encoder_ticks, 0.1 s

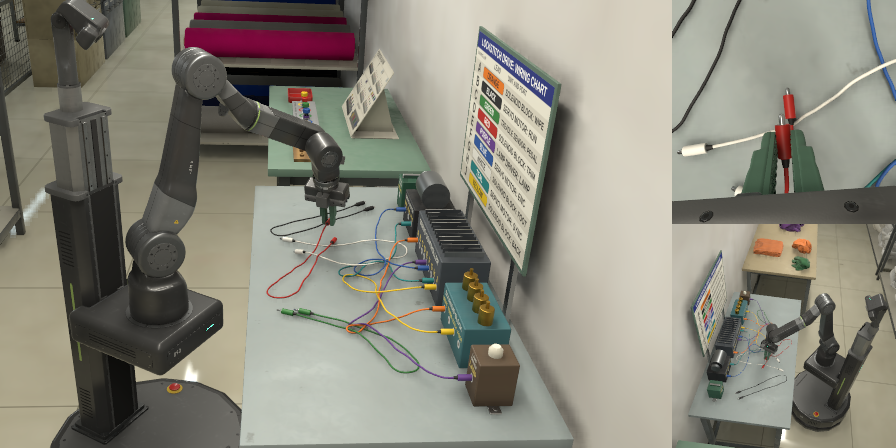R joints -58 24 91 13 54 -48, 328 390 85, -5 27 -96, 99 16 0, 11. Torso joints 296. Base. Camera 1137 -1179 921, -40 81 -43, 88 47 5
1387,2316,3087,2199,2657,1501,11,296,0,0,2048

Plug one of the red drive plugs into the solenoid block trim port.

1461,2307,3074,2194,2678,1514,0,296,0,0,2048
